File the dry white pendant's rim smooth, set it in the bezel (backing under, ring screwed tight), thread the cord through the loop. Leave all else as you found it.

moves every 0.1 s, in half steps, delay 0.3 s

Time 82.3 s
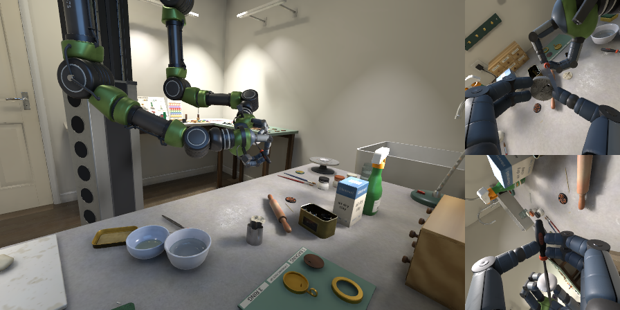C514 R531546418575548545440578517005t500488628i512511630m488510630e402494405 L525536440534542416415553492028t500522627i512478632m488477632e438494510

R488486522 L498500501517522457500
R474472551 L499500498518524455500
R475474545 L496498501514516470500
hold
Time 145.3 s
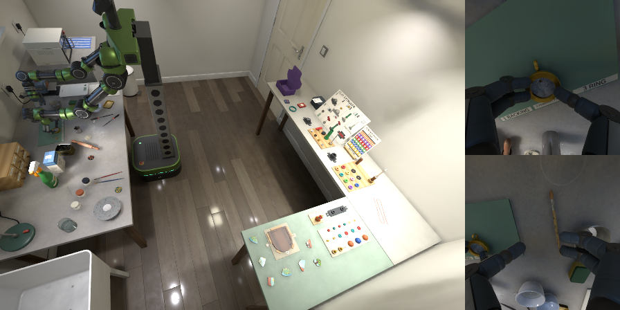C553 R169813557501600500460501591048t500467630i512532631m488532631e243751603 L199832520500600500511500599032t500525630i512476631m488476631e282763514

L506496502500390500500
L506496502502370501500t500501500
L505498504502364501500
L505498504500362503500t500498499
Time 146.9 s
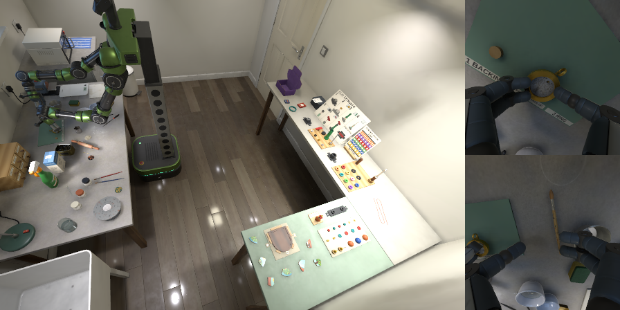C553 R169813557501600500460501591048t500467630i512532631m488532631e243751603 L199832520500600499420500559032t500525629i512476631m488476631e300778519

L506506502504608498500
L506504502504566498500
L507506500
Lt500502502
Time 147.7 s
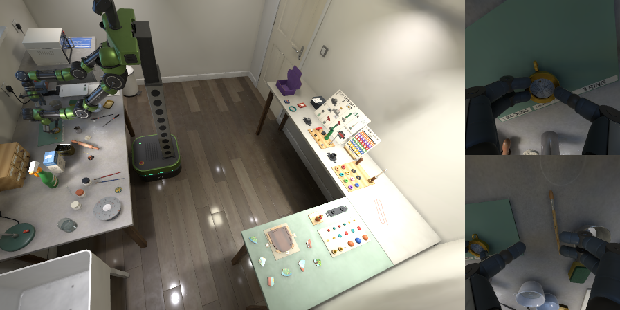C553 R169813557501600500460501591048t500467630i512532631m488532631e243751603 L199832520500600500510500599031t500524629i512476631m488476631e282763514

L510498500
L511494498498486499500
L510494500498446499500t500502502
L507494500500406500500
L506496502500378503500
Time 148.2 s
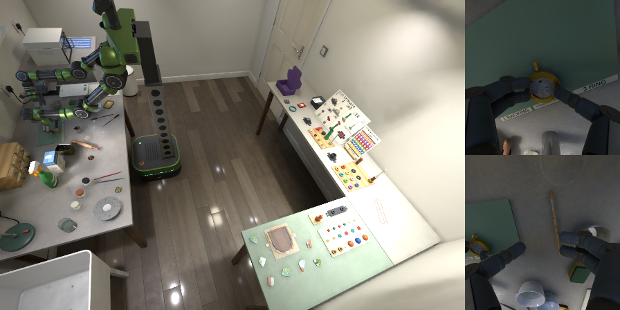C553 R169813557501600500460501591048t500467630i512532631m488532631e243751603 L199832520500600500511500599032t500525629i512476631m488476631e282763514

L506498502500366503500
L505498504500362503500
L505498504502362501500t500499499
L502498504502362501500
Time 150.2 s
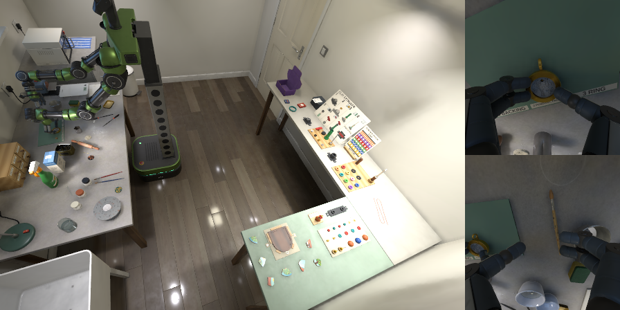C553 R169813557501600500460501591048t500467630i512532631m488532631e243751603 L199832520499600499507501600031t500524628i512476631m488476631e284765515

L509494502500414500500
L509496502500382500500
L508498503502370501500
L505498504502366501500
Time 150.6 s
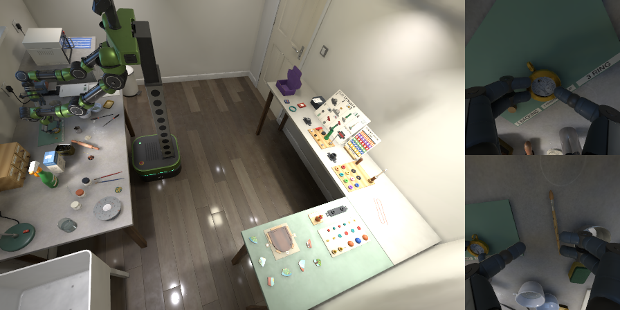C553 R169814557501600500460501591048t500467630i512532631m488532631e243751603 L199832519500600500534500594032t500525630i512476631m488476631e278758514

L503498502502366501500t500500499
L503498502502366501500
L503498502500366503500
L504498505500366503500
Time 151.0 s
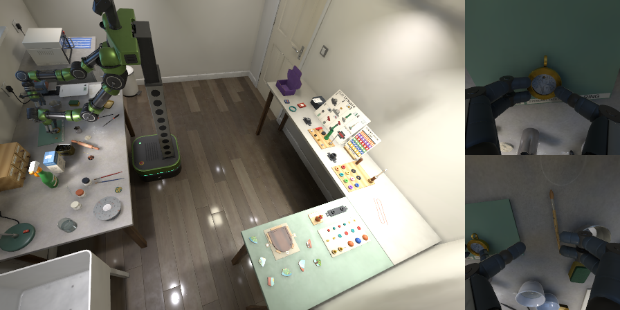C553 R169813557501600500460501591048t500467630i512532631m488532631e243751603 L200831519501600499468501595033t500526631i512476631m488476631e291772516

L502498504499382504500t500499499
L501506506500420503500
L500510503500474503500
L502510501500538500500
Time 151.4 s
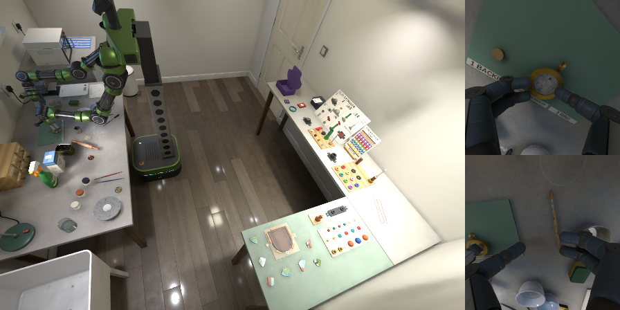C553 R169813557501600500460501591048t500467630i512532631m488532631e243751603 L201831519501600499412502548033t500526630i512476631m488476631e302779519

L503508500500588500500
L503506500500620500500t500501501
L503506500501632498500
L502506501501636498500t500502502
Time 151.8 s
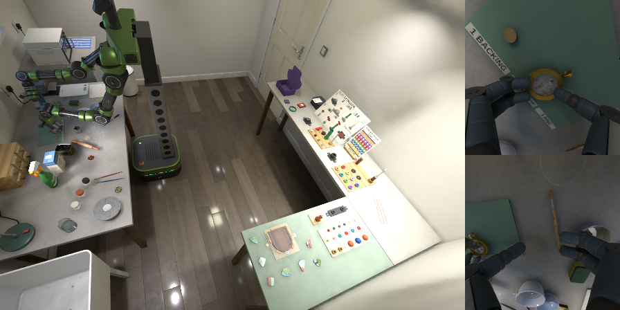C553 R169813557501600500460501591048t500467630i512532631m488532631e243751603 L200832520500600500403500523031t500524628i512476631m488476631e304781521

L502506501501638498500
L503506502503638500500t500503503
L503506502503638500500
L503506502504638498500t500504503m500499500
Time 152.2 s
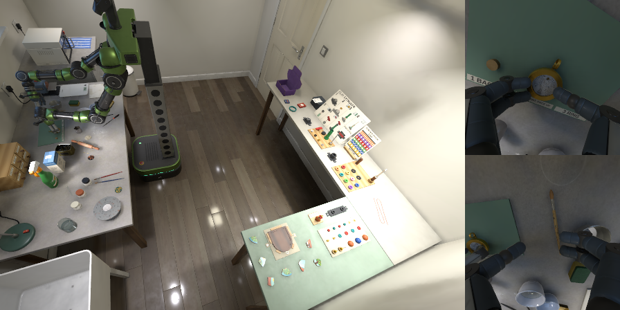C553 R169813557501600500460501591048t500467630i512532631m488532631e243751603 L200832519500600499437501578030t500523628i512476631m488476631e297776517

L505504504502622497500t500505504
L506504505502584497500t500506504
hold
Lt500506504
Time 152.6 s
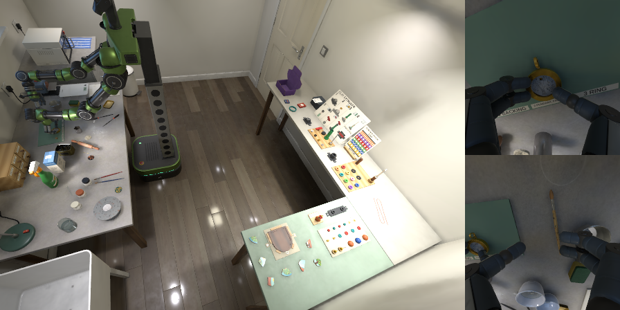C553 R169813557501600500460501591048t500467630i512532631m488532631e243751603 L199832519499600499507501600029t500523628i512476630m488476630e284765515

Lt500507504
hold
Lt500508504
hold
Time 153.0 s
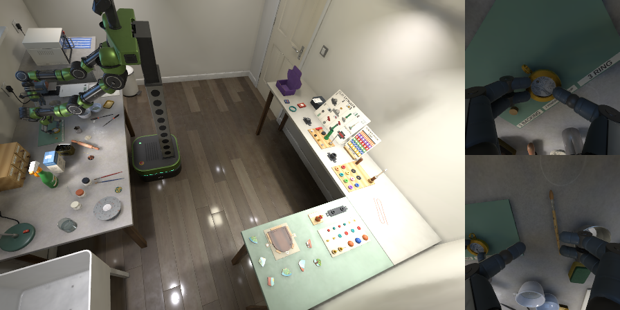C553 R169814557501600500460501591048t500467630i512532631m488532631e243751603 L199832519500600500541500591030t500523629i512476630m488476630e276755514

L508502503
L508496503500500500500t500509503
L506494502500468500500t500509503
L506496502500428500500
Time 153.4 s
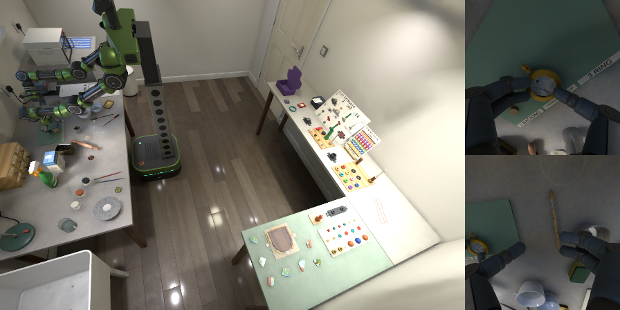C553 R169813557501600500460501591048t500467630i512532631m488532631e243751603 L199832519500600500542500591031t500523629i512476630m488476630e275755514

L506498502500392500500
L506496502502374501500t500497499
L506496502502368501500t500494497
L506496502502366501500
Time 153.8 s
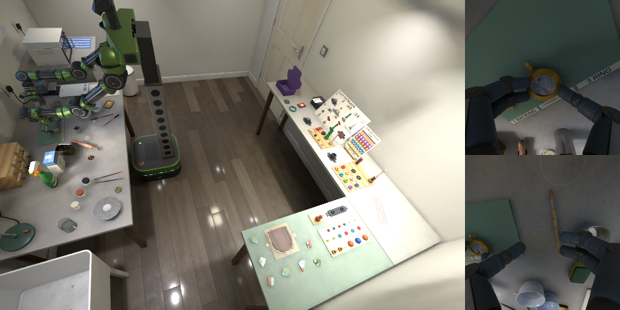C553 R169814557501600500460501591048t500467630i512532631m488532631e243751603 L199832519500600499521501598039t500532632i512476630m488476630e279759514

L505498504502366501500t500496498
L505498504500366503500
L504498505500366503500t500499500
L502498504500370503500
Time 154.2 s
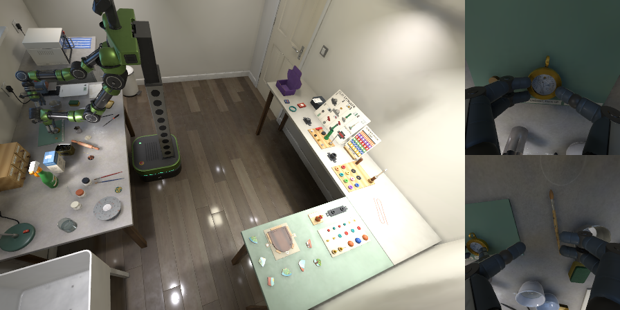C553 R169813557501600500460501591048t500467630i512532631m488532631e243751603 L200831519501600499451501587034t500527630i512476630m488476630e293773516

L500502503500400503500
L500510503
L500510503499508502500
L502508501500566500500
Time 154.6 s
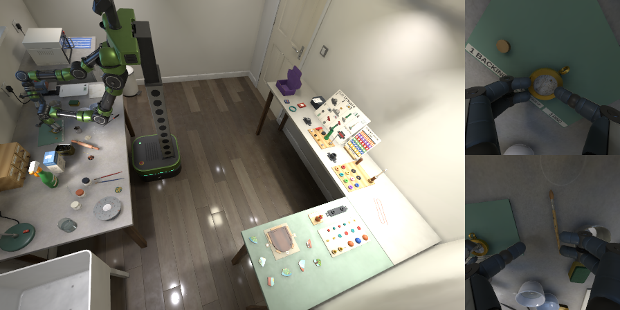C553 R169813557501600500460501591048t500467630i512532631m488532631e243751603 L200832519501600500405501532033t500525629i512476630m488476630e302780520

L503508500501608498500
L503506500501628498500
L503506500501636498500
L504506501500638500500t500501502
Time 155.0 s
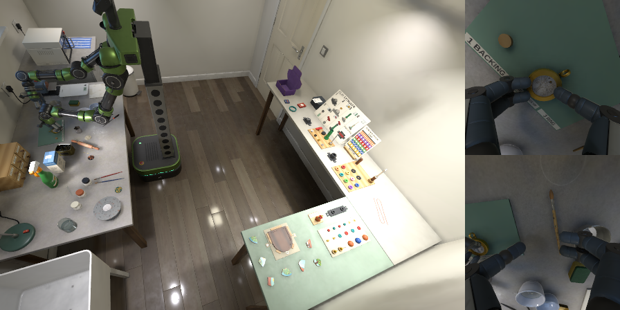C553 R169813557501600500459501591048t500467630i512532631m488532631e243751603 L200832519500600499406500535032t500524629i512476630m488476630e303780521

L503506502501638498500t500502502
L503506502501638498500t500502503
L503506502502638497500t500503503
L504506501502634497500
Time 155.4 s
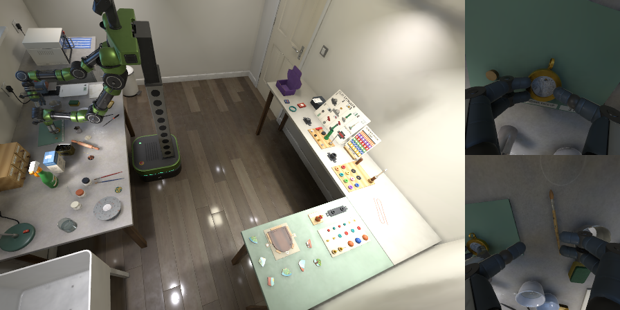C553 R169813557501600500460501591048t500467630i512532631m488532631e243751603 L200832519500600499453501588031t500524628i512476630m488476630e295775517

L506500502502604497500t500504503
L509494502
L509492502503494500500t500504503
L509494502502436501500t500504503
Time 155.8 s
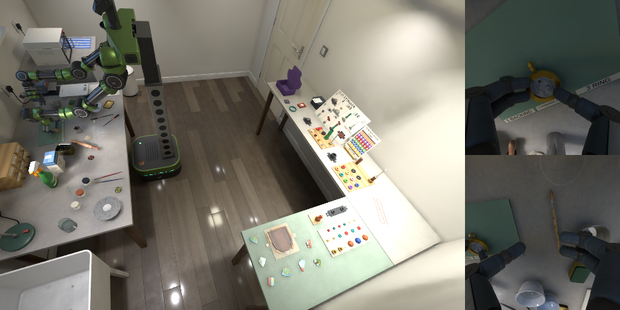C553 R169813557501600500460501591048t500467630i512532631m488532631e243751603 L199832519499600499525501597031t500524628i512476630m488476630e281762514

L509496504502394501500
L508498503502374501500
L506498505503368500500
L505498504502366501500t500501500
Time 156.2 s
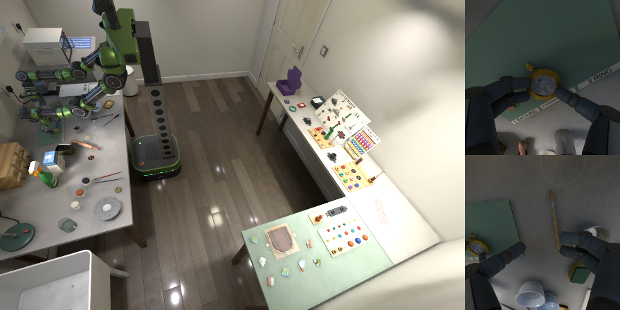C553 R169814557501600500459501591048t500467630i512532631m488532631e243751603 L199832519500600499521501598034t500526631i512476630m488476630e279760514

L503500502502366501500t500500499
L503500502500366503500t500499499
L502498504500366503500t500498499
L502498504500368503500
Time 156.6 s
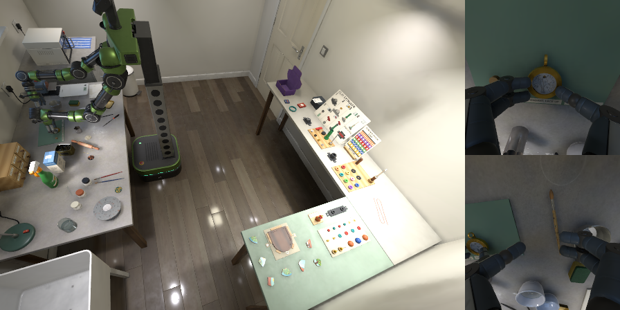C553 R169813557501600500460501591048t500467630i512532631m488532631e243751603 L200831519501600499451501587035t500528631i512476630m488476630e293773516

L502502504500400503500
L500510503t500499499
L500510503500508503500
L503510500500566500500
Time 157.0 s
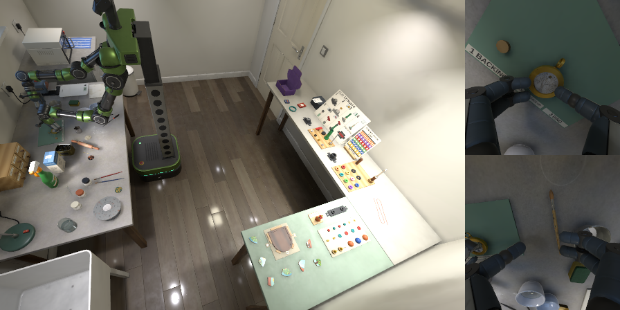C553 R169813557501600500460501591048t500467630i512532631m488532631e243751603 L200832519501600500405501532033t500526630i512476630m488476630e302780520

L504508498501608498500
L503506500501628498500t500501501
L502506501501634498500
L502506501502636501500t500502502
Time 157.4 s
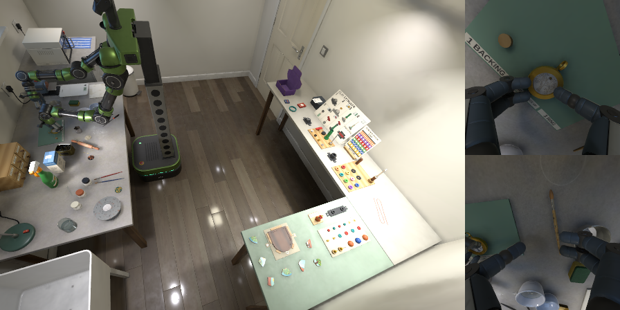C553 R169813557501600500460501591048t500467630i512532631m488532631e243751603 L200832519500600499406500535032t500524628i512476630m488476630e303780521

L500506503503638500500m500501500
L500506503503638500500t500504503
L502506504501638498500
L504504505501634498500t500506504
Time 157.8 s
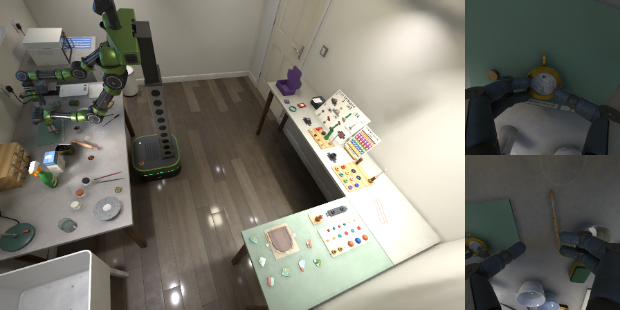C553 R169813557501600500459501591048t500467630i512532631m488532631e243751603 L200833519500600499453501588030t500523628i512476630m488475630e295775517

L505504506502604497500m500500501
L508504506502564497500t500507505
hold
Lt500508504
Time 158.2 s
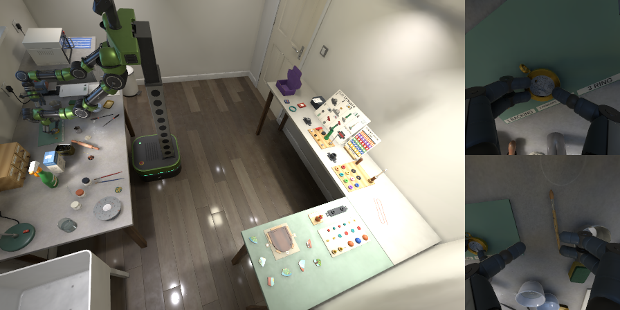C553 R169813557501600500460501591048t500467630i512532631m488532631e243751603 L199833519499600499524502597029t500522628i512476630m488476630e282762514

Lt500509504m500499500
hold
L509502504t500509504
L509494504t500509504
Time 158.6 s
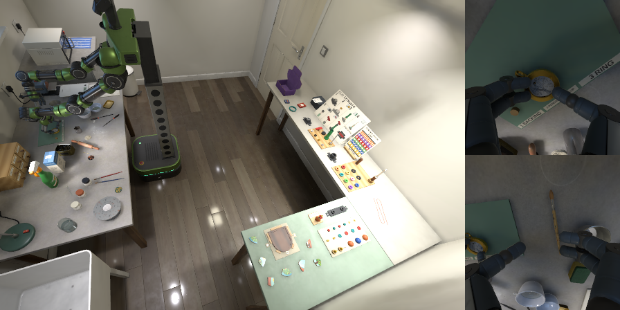C553 R169813557501600500460501591048t500467630i512532631m488532631e243751603 L199832519500600499542501591029t500522629i512476630m488477631e275754514

L508488503500486500500t500516503i500494500m500492500
L506488502502448501500t500522505i500489504m500487504
L503488500502410501500t500508502m500490504
L504492501502384501500t500499501
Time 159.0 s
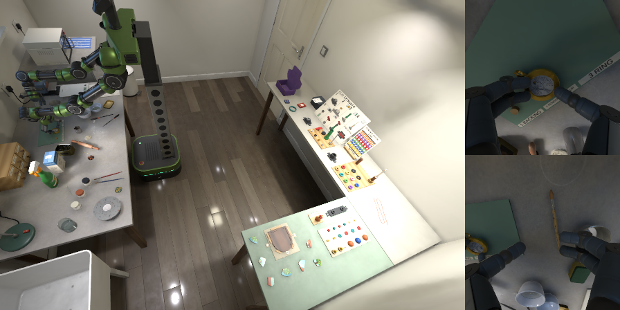C553 R169814557501600500460501591048t500467630i512532631m488532631e243751603 L199832519500600499542500591036t500528631i512476630m488476631e275755514

L504496501502372501500t500494499m500499501
L504498501502368501500
L504498501502368501500
L503498500502368501500t500499500
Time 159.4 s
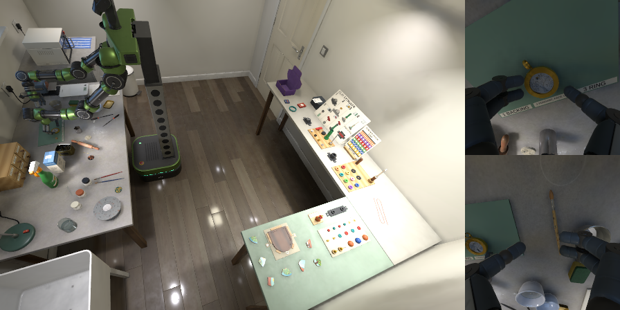C553 R169813557501600500460501591048t500467630i512532631m488532631e243751603 L199831519500600499496501600057t500539634i512465634m488465634e284765514

L502498501502368501500
L502498501500368503500
L500500503500384503500
L500504503500422503500
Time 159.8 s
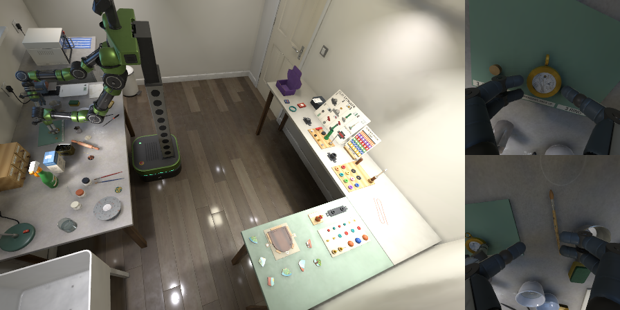C553 R169813557501600500460501591048t500467630i512532631m488532631e243751603 L200831519501600500430501572055t500537633i512465634m488465634e297776517

L500510503
L502512501500486500500
L502512501
L503508500
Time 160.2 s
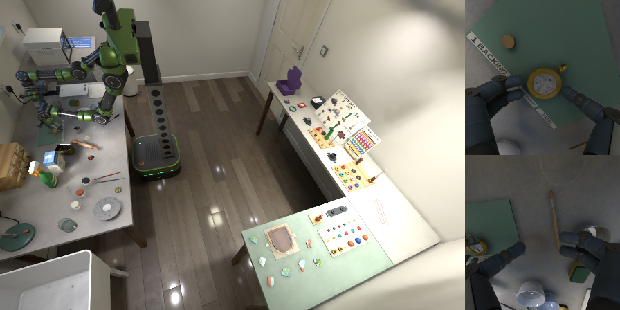C553 R169813557501600500460501591048t500467630i512532631m488532631e243751603 L200831519500600500402500521054t500536633i512465634m488465634e303780521

L503506500
hold
L503502500
hold
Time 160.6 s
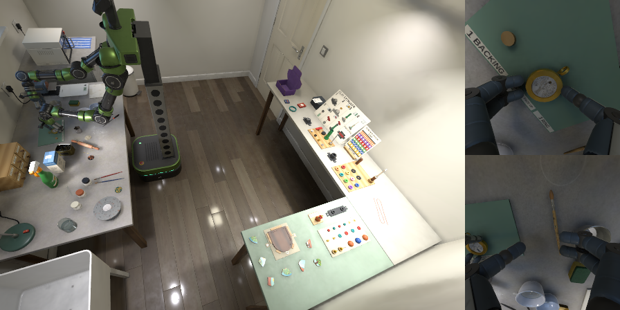C553 R169813557501600500460501591048t500467630i512532631m488532631e243751603 L199833519500600500402500517054t500536633i512465634m488465634e303780521

Li500507496m500507496
Lt500498500i500501500m500501500
Lt500491498i500505500m500505500
Lt500484494i500508499m500508499
Lt500478491i500514496m500514496
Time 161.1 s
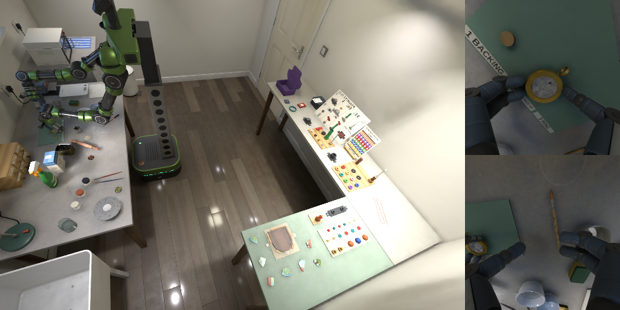C553 R169814557501600500460501591048t500467630i512532631m488532631e243751603 L199833519500600500402500518052t500537633i512468633m488468633e303780521

Lt500484493i500512496m500511496
Lt500487492i500513493m500512493
hold
Lt500487492i500513493
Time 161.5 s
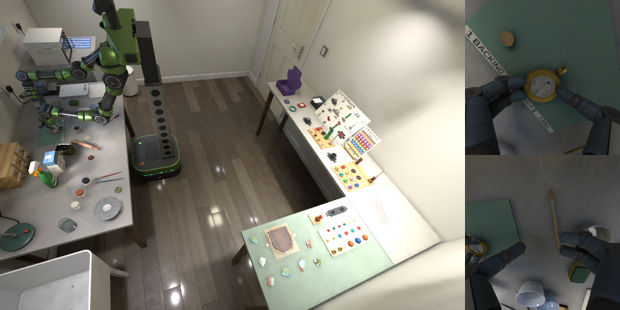C553 R169813557501600500460501591048t500467630i512532631m488532631e243751603 L199833519500600500402500518041t500528630i512469633m488470633e303780521

Lt500486493
hold
Lt500484493i500514495m500513495
hold
hold
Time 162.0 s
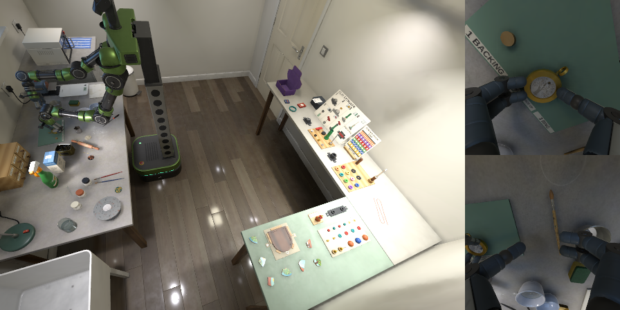C553 R169813557501600500460501591048t500467630i512532631m488532631e243751603 L200833519500600500402500518041t500529628i512470631m488471632e304780521

L502504501t500483492i500515494m500514494
L502516501
L503528500
L503538500
L504542501500506497500
L506542499500520497500
L506540499500536497500
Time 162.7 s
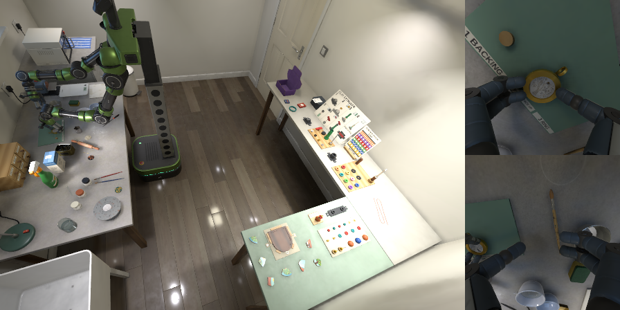C553 R169813557501600500459501591048t500467630i512532631m488532631e243751603 L199834519499600500402499518042t500527627i512468631m488469631e304780521

L507540498501548496500
L507542498501552496500
L507542498501554496500
L507540498500554497500
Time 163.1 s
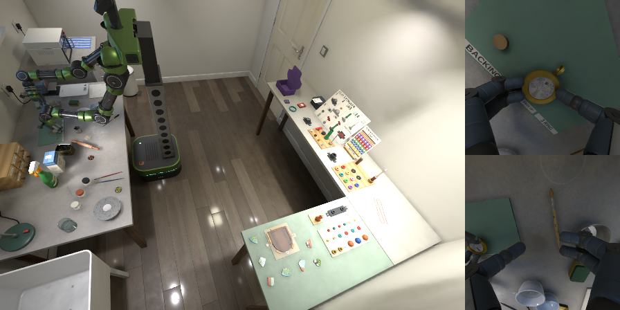C553 R170813558500600499459501591048t500467630i512532631m488532631e243750603 L199834519498600500404498529042t500526625i512467630m488468630e303780521

L507540498500554497500
L507540498500554497500
L505540496501554496500
L505540496501554496500
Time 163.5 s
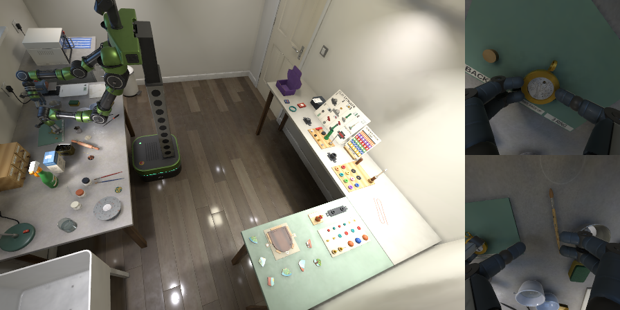C553 R170813558500600499460501591048t500467630i512532631m488532631e243750603 L199834519498600500416499555042t500526625i512466630m488467630e300778519

L505540496501554496500
L505540496500556497500
L505540496500556497500t500487496
L504538495500552497500
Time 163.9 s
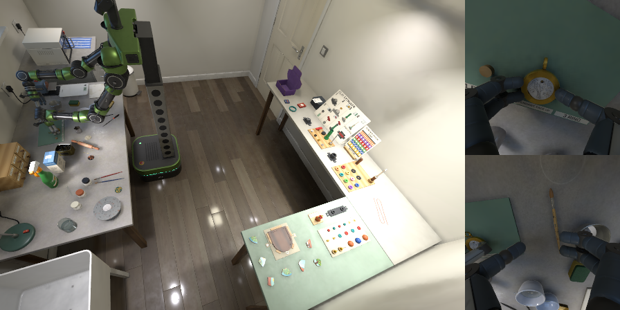C553 R170813558500600499460501591048t500467630i512532631m488532631e243750603 L199835519499600500436499577042t500526625i512466630m488467630e296776517

L504538495501542496500
L504538495501530496500
L505538496501524496500
L507538498498520496500
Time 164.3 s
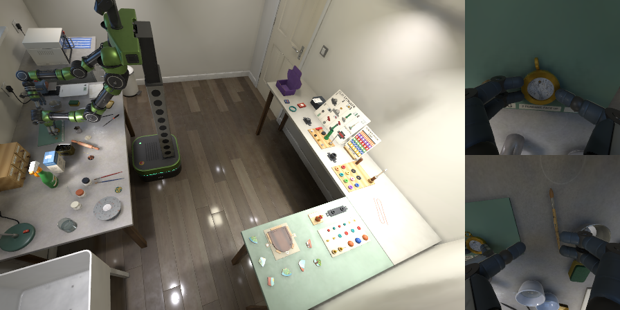C553 R170813558500600499460501591048t500467630i512532631m488532631e243750603 L199835519498600500460499592042t500526624i512467630m488468630e292772516

L508538499498520496500
L508538499496524495500
L510538500496534495500
L511538498496538495500
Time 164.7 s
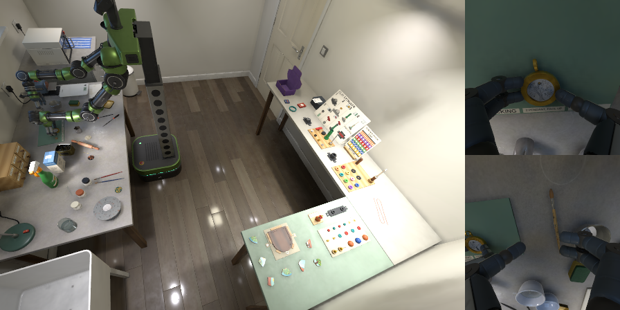C553 R169813557500600500460501591048t500467630i512532631m488532631e243750603 L198835519498600501472498596042t500526623i512467630m488468630e289769514

L513538500496530495500
hold
hold
hold
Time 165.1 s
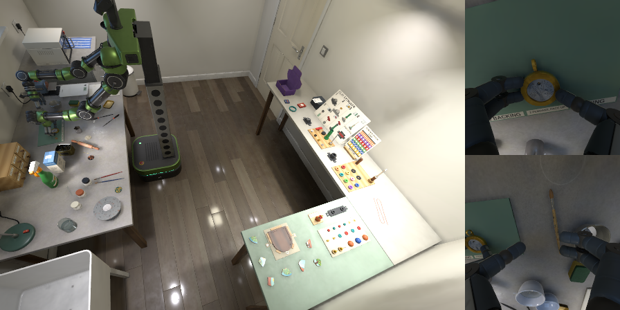C553 R169813558500600499460501591048t500467630i512532631m488532631e243750603 L198835519498600502488498599042t500526623i512467630m488468630e285766514

hold
L516518499
L516500499t500490499i500514497m500513497
L514494501t500496499i500505499m500504499
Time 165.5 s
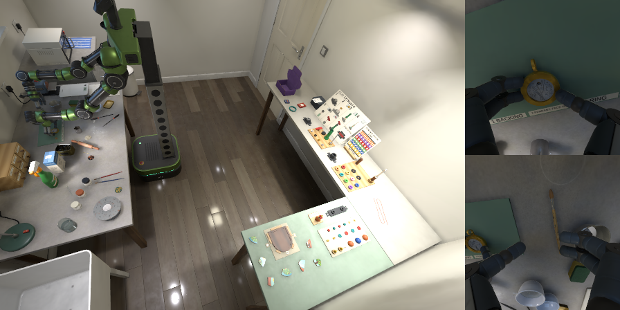C553 R169813558500600499460501591048t500467630i512532631m488532631e243751603 L198835519498600502493498600042t500526623i512467630m488467630e283764513

L513492502t500500499i500498501m500498501
L513480502t500501501i500497503m500496503
L507468500t500501503i500497504m500497504
L504468501499500502500
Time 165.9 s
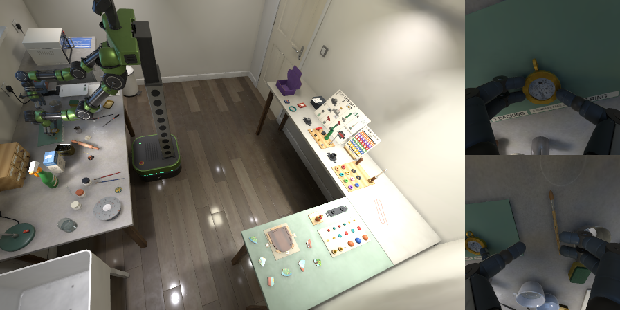C553 R169814557501600500460501591048t500467630i512532631m488532631e243751603 L198834518500600501493499600042t500528625i512468630m488469630e284765514

Lt500504505
Lt500505505
Lt500506505
hold
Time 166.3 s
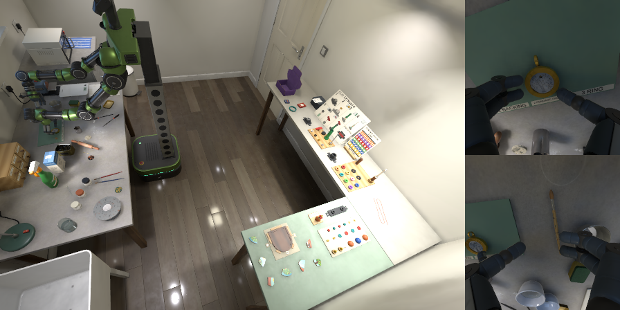C553 R169813557501600500460501591048t500467630i512532631m488532631e243751603 L199830519500600500493500600047t500529627i512464634m488465634e286767514

Lt500502502
Lt500501501
hold
L502500501500476500500
L500502500500436500500
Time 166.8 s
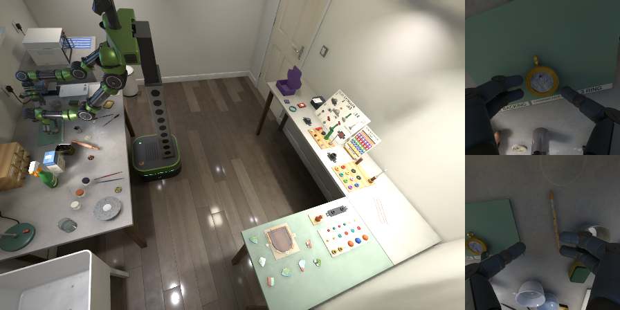C553 R169813557501600500460501591048t500467630i512532631m488532631e243751603 L199830519500600500493500600054t500536633i512464635m488465634e286767514

L503504500500394500500
L503502500500370500500
L504500501499362502500
L502498501500360503500
L500502503500382503500
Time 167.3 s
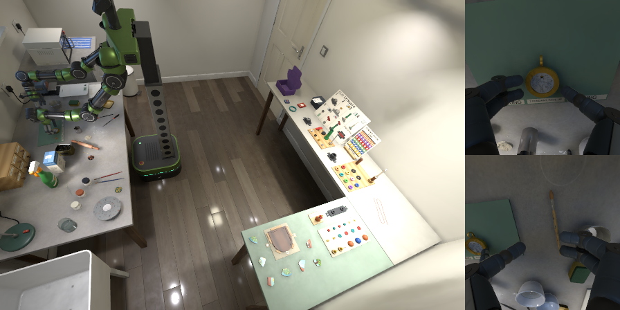C553 R169813557501600500460501591048t500467630i512532631m488532631e243751603 L199830518501600500467501594054t500536633i512464635m488465634e291771515

L500506503502424504500
L500512503500464503500
L502514501
L503512500
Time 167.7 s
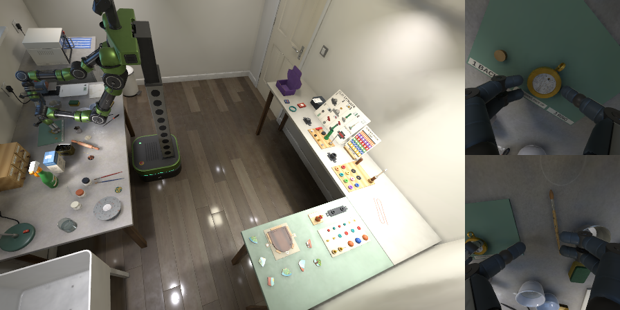C553 R169813557501600500460501591048t500467630i512532631m488532631e243751603 L199831518501600500411501546054t500536633i512464635m488465634e301779519

L503508500
Lt500492496i500509496m500509496
Lt500498500i500502500m500502500
Lt500496499i500502500m500502500
